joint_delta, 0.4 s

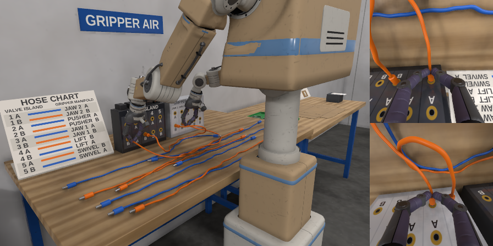R joints 43 -5 -23 41 -16 -62 -45, 556 -131 69, 33 6 -94, 10 99 10, 1, tips 0 -8 146, 0 10 146. L joints 36 4 -22 55 -21 -65 -50, 552 199 70, 38 0 -93, 2 100 0, 1, tips 0 7 148, 0 -10 148. Torso joints 687. Base. Camera -349 735 416, 70 -66 -27, -69 -72 -3

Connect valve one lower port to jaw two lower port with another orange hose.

R544486506419513537483499t500513494i500482491 L535490497439511527488499t500489495i500513495 B500500500
